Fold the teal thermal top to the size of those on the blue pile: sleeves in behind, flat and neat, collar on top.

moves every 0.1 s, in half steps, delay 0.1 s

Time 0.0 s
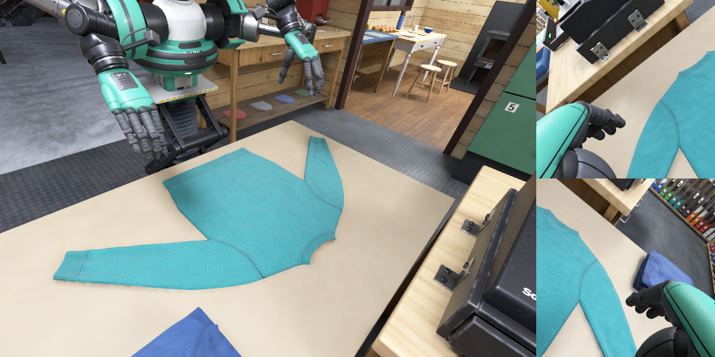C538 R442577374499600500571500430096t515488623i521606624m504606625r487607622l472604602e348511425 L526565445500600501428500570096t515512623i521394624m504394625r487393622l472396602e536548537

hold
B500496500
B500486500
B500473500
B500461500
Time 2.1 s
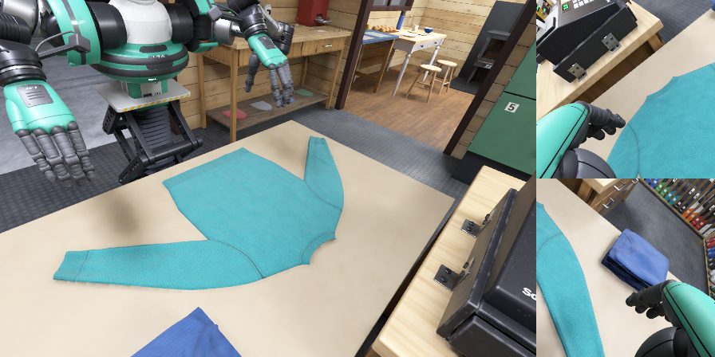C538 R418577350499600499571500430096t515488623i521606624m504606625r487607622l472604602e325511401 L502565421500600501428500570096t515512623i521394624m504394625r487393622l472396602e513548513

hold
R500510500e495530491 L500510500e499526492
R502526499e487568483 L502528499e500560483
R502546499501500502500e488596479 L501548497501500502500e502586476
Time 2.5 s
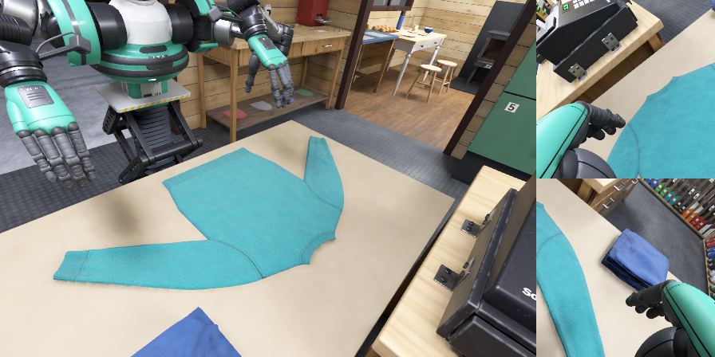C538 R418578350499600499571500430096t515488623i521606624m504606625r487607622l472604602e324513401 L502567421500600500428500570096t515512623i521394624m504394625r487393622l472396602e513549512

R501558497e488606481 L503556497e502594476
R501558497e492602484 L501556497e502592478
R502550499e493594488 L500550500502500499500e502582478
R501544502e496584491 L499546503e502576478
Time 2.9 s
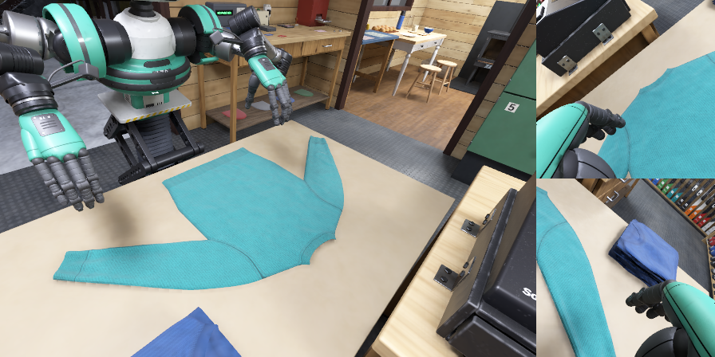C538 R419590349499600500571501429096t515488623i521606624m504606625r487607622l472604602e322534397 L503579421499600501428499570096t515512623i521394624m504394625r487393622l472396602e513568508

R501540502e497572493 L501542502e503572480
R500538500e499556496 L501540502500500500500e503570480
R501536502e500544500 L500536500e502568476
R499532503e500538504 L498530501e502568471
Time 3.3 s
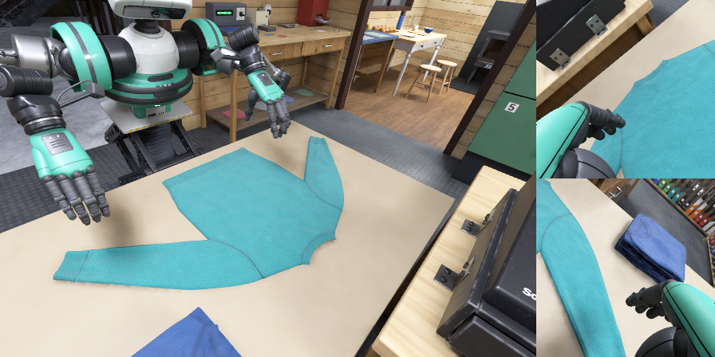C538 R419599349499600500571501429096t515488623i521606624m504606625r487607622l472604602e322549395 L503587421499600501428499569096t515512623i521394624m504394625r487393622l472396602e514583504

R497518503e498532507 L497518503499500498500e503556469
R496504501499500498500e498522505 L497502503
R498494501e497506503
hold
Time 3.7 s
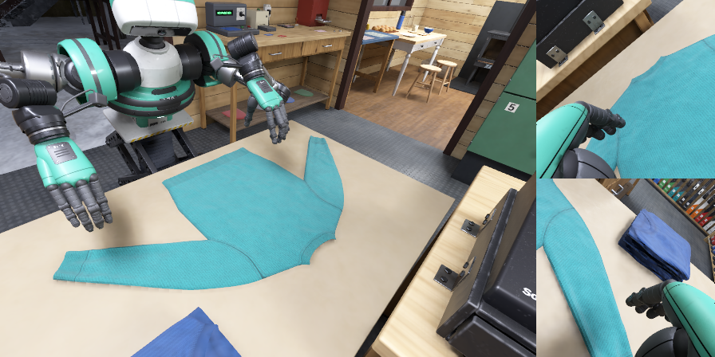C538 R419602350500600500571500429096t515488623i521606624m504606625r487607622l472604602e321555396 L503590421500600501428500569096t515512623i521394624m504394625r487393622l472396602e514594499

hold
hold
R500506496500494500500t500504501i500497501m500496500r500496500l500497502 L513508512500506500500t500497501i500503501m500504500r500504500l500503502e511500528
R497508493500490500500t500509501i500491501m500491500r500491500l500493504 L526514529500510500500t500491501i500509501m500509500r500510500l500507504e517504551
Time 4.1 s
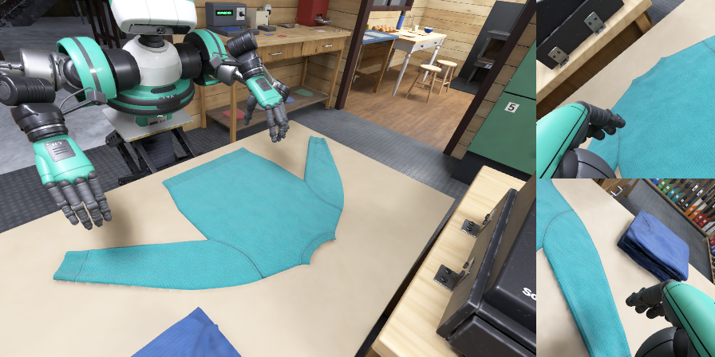C538 R418602350500600500571500430096t515488623i521606624m504606625r487607622l472604602e321555397 L502590421500600501428500570096t515512623i521394624m504394625r488393622l472396602e514593499

R493510492500486500500t500511501i500489501m500488500r500488500l500491504 L535516542498514501500t500488501i500511501m500512500r500512500l500509505
R492510490500484500500t500512500i500488500m500488500r500488500l501491504 L539518547498516501500t500489500i500512500m500512500r500512500l501509504
R493512488500482500500t500512500i500489500m500488500r500488500l501492503 L543522552500518500500t500489500i500511500m500512500r500512500l501510504
R492514486500480500500t500512500i500489500m500488500r500488500l500491502 L549524556500518500500t500488500i500511500m500512500r500512500l500509502
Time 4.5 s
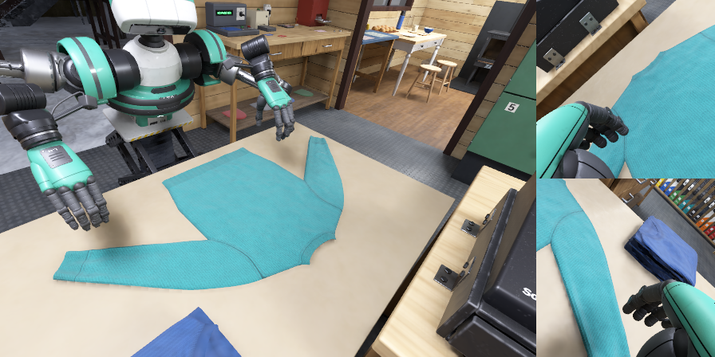C538 R417604348500600500578500437076t515501624i521592625m504593625r488593622l472594607e320555397 L510594430500600500436500577077t515499624i521408625m504407625r488407622l472406607e517595511

R492516486500478500500t500514500i500488500m500488500r500488500l500488502 L552526559500520500500t500486500i500512500m500512500r500512500l500510501
R492514484500478500500t500512500i500489500m500488500r500489500l500488501 L554526563500522500500t500488500i500511500m500512500r500511500l500512500
R490516485500478500500t500505500i500499500m500499500r500495500l500495500 L555528567500522500500t500496500i500502500m500501500r500505500l500505500
R489516483500476500500t501515498i500493499m500496499r500496500l500496500 L560528569500524500500t501485498i500507499m500504499r500504500l500505500
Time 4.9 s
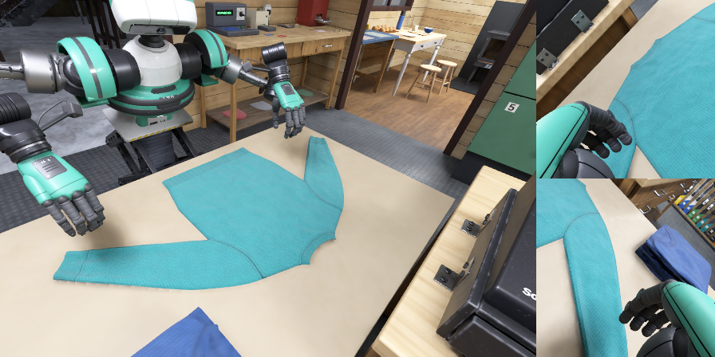C538 R415607345500600500587500450047t515516624i521578626m504578625r488578622l473580610e320557397 L521599442500600500448500586048t515484624i521422626m504422625r488422622l473420609e518599530

R489516483500476500500t500501500i500497500m500497500 L561528571500524500500t500499500i500503500m500503500l500502500
R491518482500476500500t500507499i500493499m500495499 L561528571500524500500t500495499i500505499m500504499
R491518482500474500500t501517496i500488498m500492499 L561530571500524500500t501485496i500511498m500507499e476472588
R488518481500474500500t500497500i500501500m500499500 L562530573500524500500t499502500i500499500m500501500
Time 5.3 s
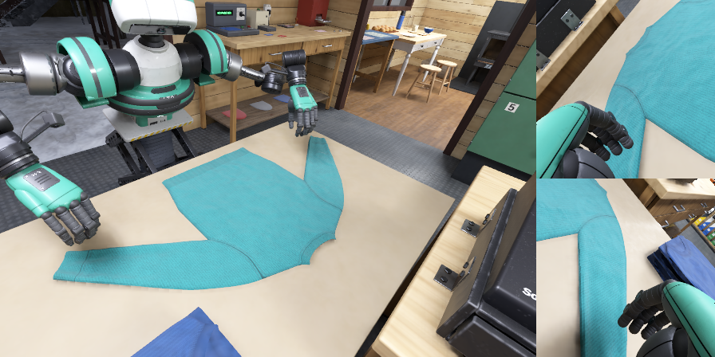C538 R413611341500600500594500466036t515523624i521573625m504575625r488576622l472578609e321560395 L533605456500600500464500593038t516479624i521426625m504425625r488424622l473422609e514597550

R489518483500476500500i500504501m500501501 L561530571500524500500i500497501m500499501
R489514483500476500500 L560528569500524500500
R489516483500476500500 L558528568502524499500t500505501
R491516482500478500500 L557528566502522499500
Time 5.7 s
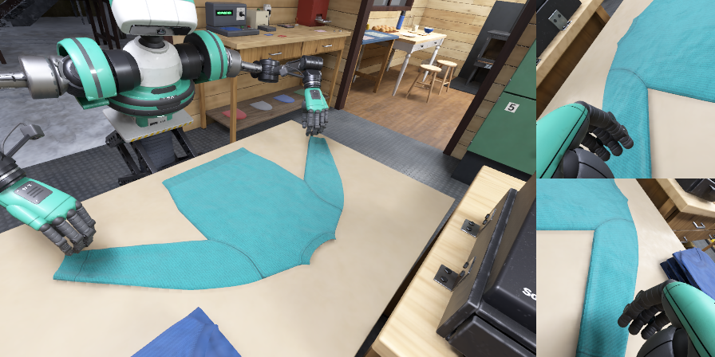C538 R411614337500600500599500483040t515520624i521575625m504575625r488576622l472578609e322566393 L546611471500600499481501598040t514480624i521425625m504425625r488424622l473422609e509591565

R492514484500480500500 L554526563500520500500
R492512486500480500500 L551524560500520500500
R492512486499480503500 L544522554502520499500
R493512488499482503500 L540520549502518499500
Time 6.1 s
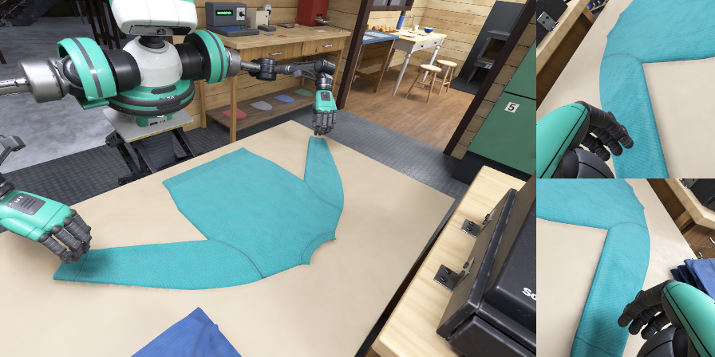C538 R409617334500600500600500498040t515519624i521575626m504575625r488576622l472578609e325571390 L556616483500600499495501600042t515482624i521425625m504425625r488424622l473422609e506590568

R493510488500486500500 L535520542502514499500
R495508491500488500500 L531516535500512500500
R496504495 L519508521500508500500
R499502498500498500500
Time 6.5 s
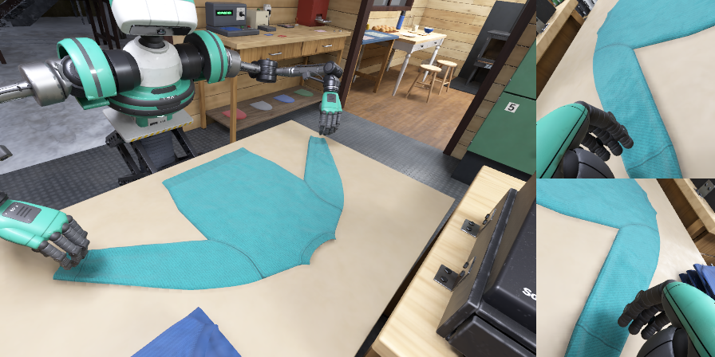C538 R408619332499600500600501508040t515519624i521575626m504575625r488576622l472578609e328576388 L563619491499600499505501600042t515482624i521425625m504425625r488424622l473422609e506592567

L501500502
hold
hold
R499506503 L499506498
R499512503 L497512497
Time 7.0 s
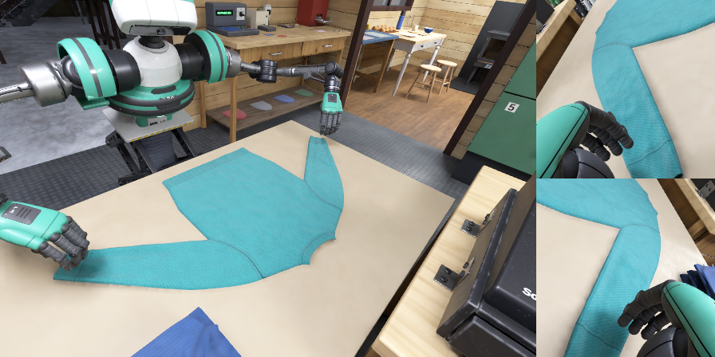C538 R408619332500600500600500508040t515519624i521575626m504575625r488576622l472578609e328577387 L564620492499600500506500600042t515482624i521425625m504425625r488424622l473422609e507592567

R501518502 L497518497
R501522502 L499522496
R501526502 L499526496
R499526503 L497526497
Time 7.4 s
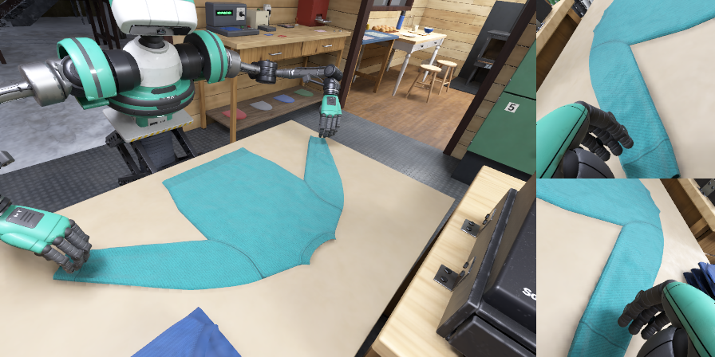C538 R408623332500600500600500508040t515519624i521575626m504575625r488576622l472578609e328577388 L563623491500600500506500600042t515482624i521425625m504425625r488424622l473422609e506593567

R499524503 L497524497
R499522503 L497522497
R501520502 L497520497
R501516502 L499516496
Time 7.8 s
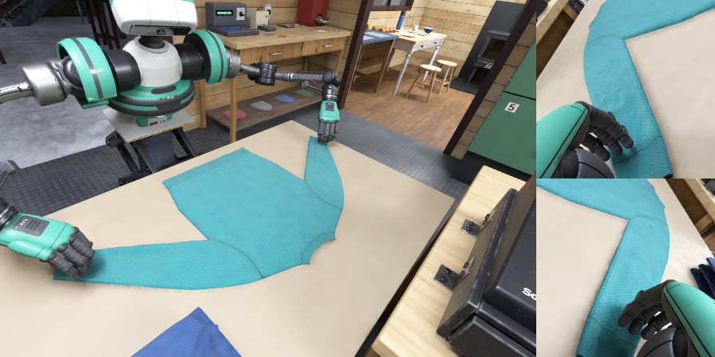C538 R408628333499600500600501508040t515519624i521575626m504575625r488576622l472578609e328577388 L563628491499600500506500600042t515482624i521425625m504425625r488424622l473422609e505595567

R501510502 L499510498
hold
hold
hold
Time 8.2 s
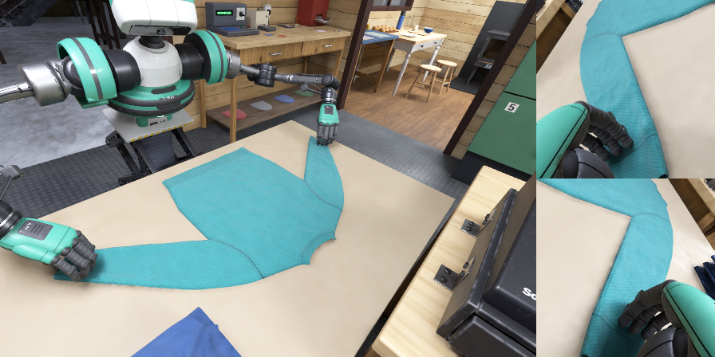C538 R408630333500600500600500508040t515519624i521575626m504575625r488576622l472578609e328577388 L563630490499600500506500600042t515482624i521425625m504425625r488424622l473422609e505596567

R500504500 L500504500
R500506500 L500508500
R500506500
hold
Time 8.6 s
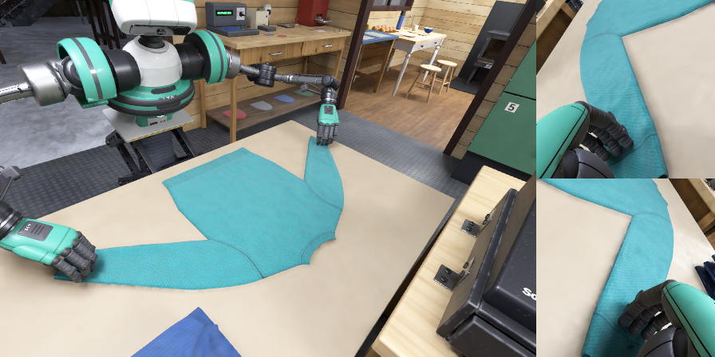C538 R408631333500600500600500508041t515519624i521575626m504575625r488576622l472578609e328577388 L563631490500600499506501600041t515482624i521425625m504425625r488424622l473422609e505597567

hold
Rm500501500 Li500499500
Rt500503500i500498500m500499500r500495500l500496500 Lt500496500i500502500m500501500r500505500l500505500
Rt500511499i500494499m500497499r500493500l500493500 Lt501488498i500506499m500503499r500506500l500506500
Rt501518497i500490498m500495499 Lt501481496i500510498m500505499
Rt501518496i500489498m500494499r500496500l500496500 Lt501481495i500510498m500505499r500504500l500503500
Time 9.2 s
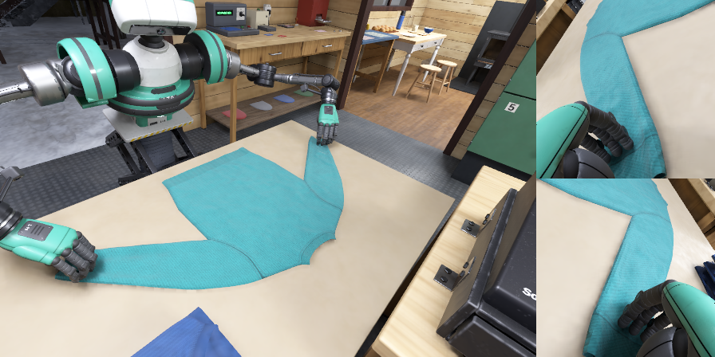C538 R408631333500600500600500508033t515525624i521572625m504573625r488571622l472573609e328577388 L563631490500600499506501600033t515475624i521428625m504427624r488429622l472427609e505597567

R500502500t502517495i500489498m500493499r500496500l500496500 Lt501483495i500511498m500506499r500504500l500503500
Rt500507498i500494499r500496500l500495500 Lt501493498i500506499m500504500r500504500l500504500
Rt500501500i500497500m500497500r500495500l500495500 Lt500496499i500506499m500504500r500504500l500504500
Rt499495503i500500501m500498501r500495500l500496500 Lt500502502i500502500r500504500l500504500
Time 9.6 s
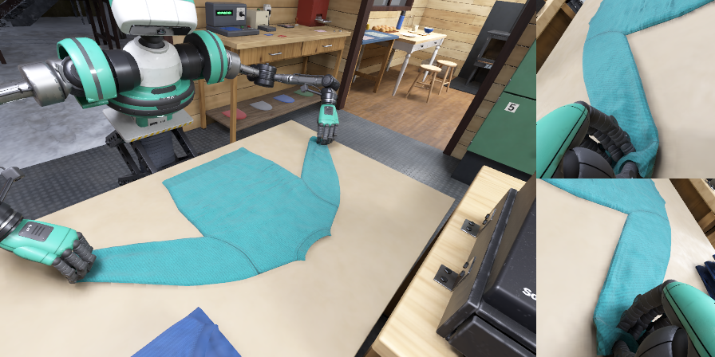C538 R408631333500600500600500508007t517542619i521562623m504566623r488566622l472568609e328578388 L563631490500600499506501600007t516458619i521438623m504433623r488433622l472431609e505597567

Rl500497500 Lt500501501i500503500m500502500r500504500l500504500
Rt499496502r500497500l500497500 Lt500502502i500502501m500501501
Rt500503500i500497500m500497500r500497500l500497500 Lt500494498i500506499m500503500r500503500l500503500
Rt500502500 Lm500503500
Rt501509497i500494498m500496499r500498500l501498500 Lt501487495i499509497m500506499r500503500l500503500
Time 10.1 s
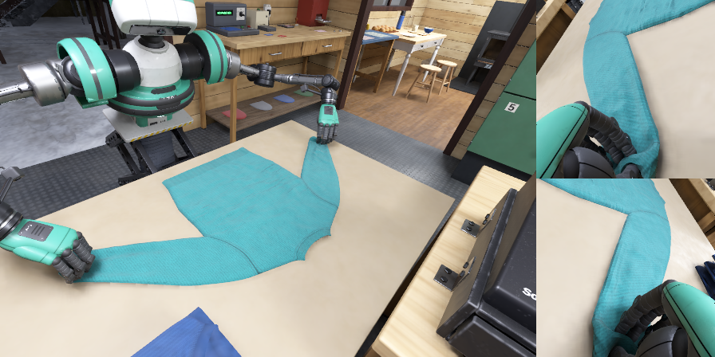C538 R408631333500600500600500508010t516537622i521561624m504564624r488561622l472563609e328578388 L563631490500600499506501600006t516459621i521440624m504436624r488438622l472436609e505597567

Rt501511496i500493498m500495499r500498500l501497500 Lt501490496
Rt502516493i499491497m500494498r500498500 Lt502483492i499513495m500506498r500502500l500502500
Rt502514494i499491497m500495499 Lt502483492i500513496m500505499r500502500l500502500
Rt503520490i499486495m500494498r500498500l500499500 Lt503481491i500515495m500505499
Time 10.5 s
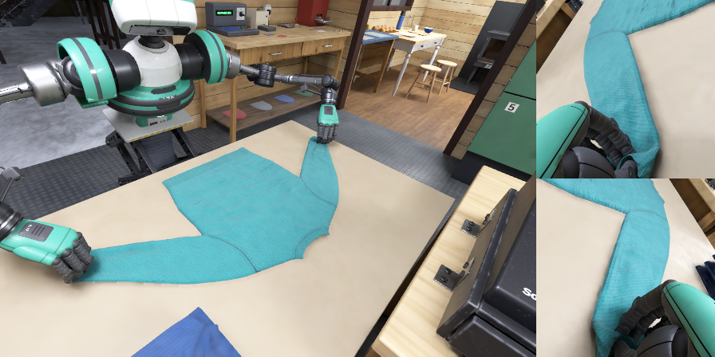C538 R408631333500600500600500508000t516543621i521558624m504559623r488558622l473560610e328578388 L563631490500600499506501600000t516455620i520441624m504441623r488441622l472439609e505597567

Rt503521489i499485494m500494498l500499500 Lt503480490i499516495m500505499r500502500l500502500
Rt503522488i499484494m500494498r500498500l500498500 Lt503479489i499517494m500506498r500503500l500503500
Rt503523488i500483494m501494498r500498500l500498500 Lt503478489i499518493
Rr500498500l500498500 Lt503477488i499519493m500506498r500503500l500503500
Ri500482493m501494498r500498500l500498500
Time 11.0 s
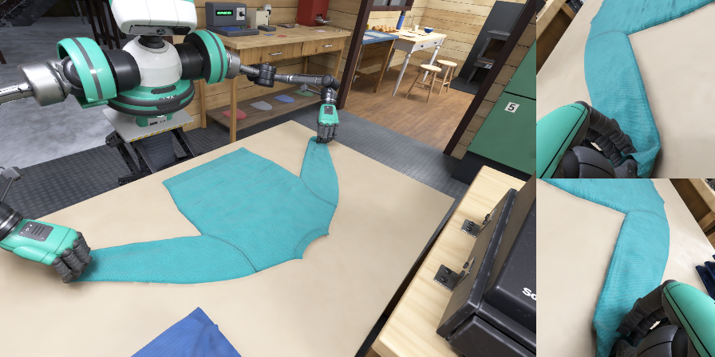C538 R408631333500600500600500508000t515544621i520558624m504556623r488556622l473558609e328578388 L563631490500600499506501600000t517454620i522441625m504444623r488444622l472442609e505597567

Rt503524487m500493498r500498500l500498500 Lm501506498r500502500
Lt503476487i498520492r500502500l501502500
Ri498482492l500499500 Lm501506498
Rt503525487i498481493m500493497r500499500l500499500 Li500521492
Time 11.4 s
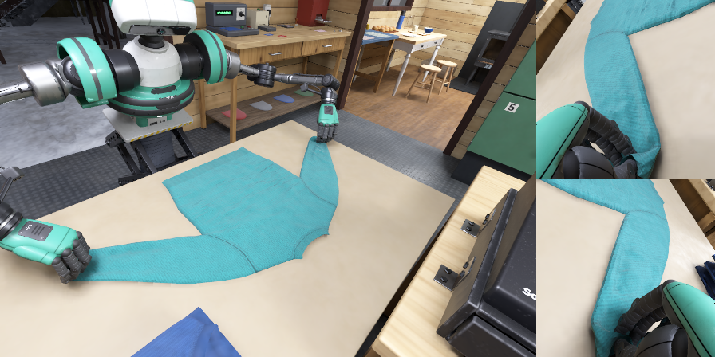C538 R408631333500600500600500508000t516545621i522558625m504555624r488553622l473555609e328578388 L563631490500600499506501600000t516454621i519441625m504445623r488447622l472445609e505597567

hold
Rm501492497r500499500l500499500 Lm500507497
Rt504526486i500480492m501492497r500498500l500499500 Lt501476487r500501500l500501500
Rl500498500 Lm500507497
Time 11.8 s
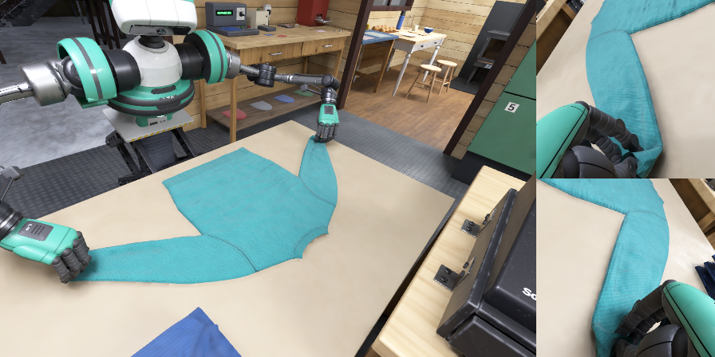C538 R408631333500600500600500508000t515545621i520558625m504555624r488553622l472554610e328577388 L563631490500600499506501600000t519452620i529443625m504446624r488448622l473446609e505597567

Ri499479491m500491496 Li491518492
Rt503527485 Lr500501500l500501500
Rr500499500 Lt502477487i492519492r500501500
Ri492484493m501491496l500499500 Li495521491
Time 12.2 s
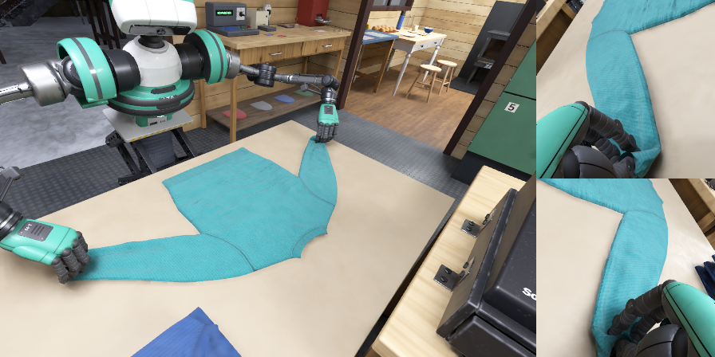C538 R408631333500600500600500508000t516546621i528553625m503555624r488551622l472553610e328578388 L563631490499600499506501600000t516451620i524442626m503446624r488449622l473447609e505597567

Li495522491
Lm502508497r500501500l500501500
Ri497481491 Lt502477487i491519492
Li492520491
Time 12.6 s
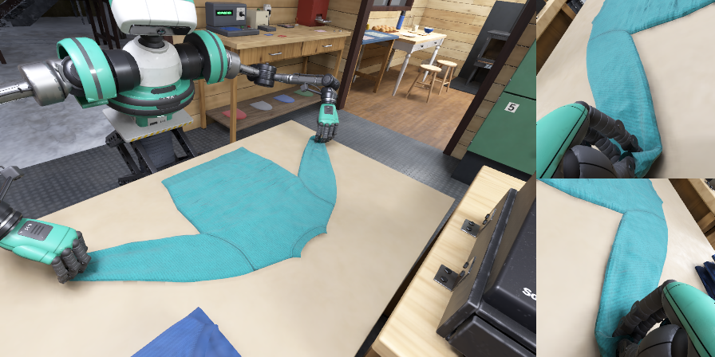C538 R408631333500600500600500508000t512547621i521556626m503557625r488550622l472552610e328577388 L563631490499600499506501600000t517451620i527443626m504446624r488450622l473448609e505597567

Rm502488495
Lt501476486i490519492m500509496r500501500l500501500
Rt505525486i494482492r500499500
R501500502500498500500
R501490504501494497500
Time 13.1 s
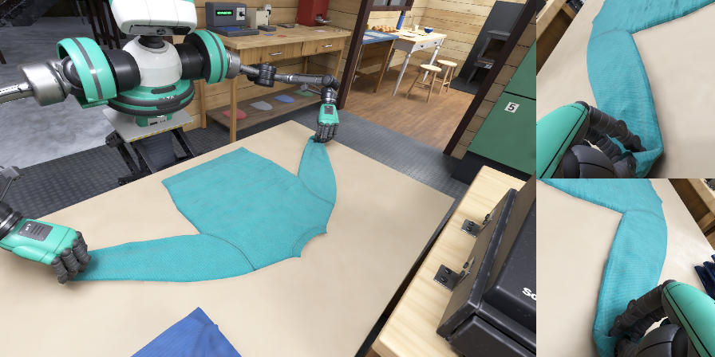C538 R408631333500600500600500508000t515547621i526554625m505557626r488550622l472552610e328577388 L563631490500600499506501600000t518451621i531445626m504446625r488451622l473449609e505597567

R502478506500490496500i492485493
R504470505500490496500t505525486l500499500
R505466509500488494500m500487494
R506464511500486494500i494483492
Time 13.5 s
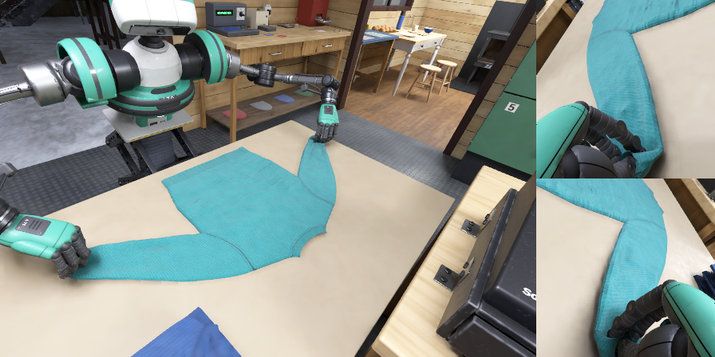C538 R408627334502600500599498513000t514548621i526553625m504557626r488549622l472552610e328577388 L563631490500600499506501600000t518451621i530445626m504447625r488451622l473449609e505597567

R507460512498486494500t506525486
R509460514498486494500i495482491
R511458517497484493500i497481491
R514458520497484493500
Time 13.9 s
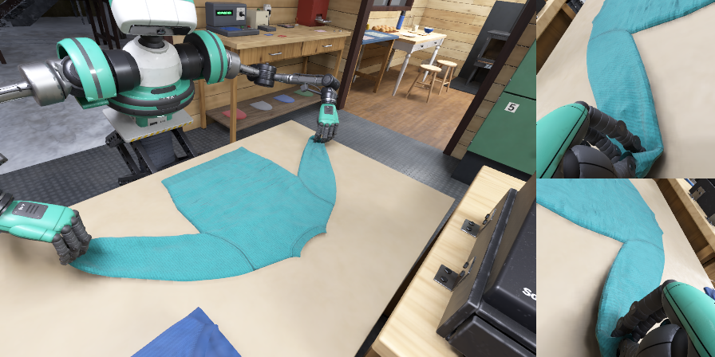C538 R410620336507600499597494523000t512548621i523554626m503558627r488549622l472551610e328576388 L563631490500600499506501600000t518451621i530445626m504447625r488451622l473449609e505597567

R515456522497482493500r500499500
R516456524497482493500
R517456528495482491500
R518454532493482492500
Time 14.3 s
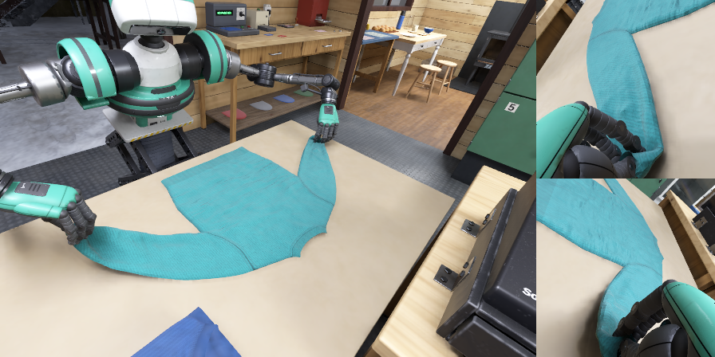C538 R413611340512599498593489535000t510549620i521555626m503559627r488549622l472551610e328577388 L563631490500600499506501600000t518451621i530445626m504447625r488451622l473449609e505597567

R522456535493480492500
R525458538493480492500
R526458539491480493500
R527460543489480493500
